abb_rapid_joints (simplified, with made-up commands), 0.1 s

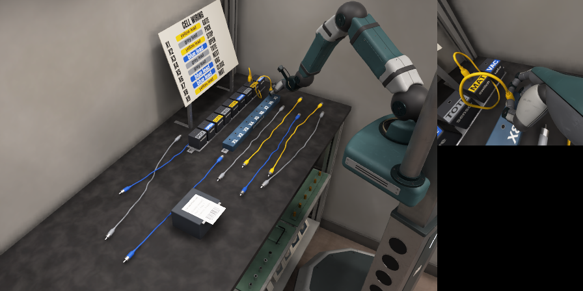R joints 11 55 101 -23 74, 704 -83 48, 56 48 -67, 44 -86 -25, 0, tips 17 40 104, 24 61 108, 6 45 63. Torso joints 730. Base. Camera -351 1096 1027, 59 -50 -63, -64 -77 0
MoveAbsJ [10.6,55.3,101.2,-23.0,73.5], v10, fine, tool0;
g_MoveTo 0.0;
Set_thumb [16.8,39.9,104.1];
Set_index [23.8,61.4,108.0];
Set_middle [6.3,45.3,62.6];
Set_torso [730.3];
Set_base [0.0,0.0,0.0];

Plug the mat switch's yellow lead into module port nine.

MoveAbsJ [10.6,55.3,101.4,-23.1,73.5], v20, fine, tool0;
g_MoveTo 0.1;
Set_thumb [21.7,53.0,97.1];
Set_index [21.8,45.4,97.9];
Set_middle [6.3,45.4,62.6];
Set_base [-0.1,0.0,0.0];
